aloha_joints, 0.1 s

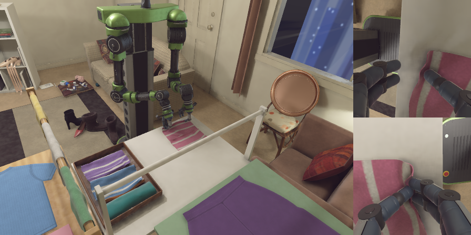R joints -32 -11 121 -20 -77 -147, 403 -43 19, -2 0 -100, -100 4 2, 0, tips 0 -7 146, 12 4 148, -12 5 148. L joints -23 -5 119 -10 -93 -160, 389 118 27, -30 0 -96, 96 1 -30, 33, tips 0 26 146, 12 -24 147, -12 -25 146. Torso joints 551. Base. Camera 1385 -756 1004, -63 51 -59, 60 80 5
[-0.396, -0.088, 2.077, -0.181, -1.629, -2.785, 0.27, 0.000, 0.026, 0.146, 0.012, -0.024, 0.147, -0.012, -0.025, 0.146, -0.552, -0.192, 2.112, -0.351, -1.336, -2.563, 0.00, 0.000, -0.007, 0.146, 0.012, 0.004, 0.148, -0.012, 0.005, 0.148, 0.551, 0.000, 0.000, 0.000]

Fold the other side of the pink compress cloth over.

[-0.433, -0.161, 2.134, -0.237, -1.500, -2.745, 0.23, 0.000, 0.022, 0.145, 0.012, -0.021, 0.147, -0.012, -0.023, 0.146, -0.551, -0.193, 2.111, -0.351, -1.333, -2.562, 0.00, 0.000, 0.005, 0.142, 0.012, -0.006, 0.144, -0.012, -0.003, 0.144, 0.551, 0.000, 0.000, 0.000]
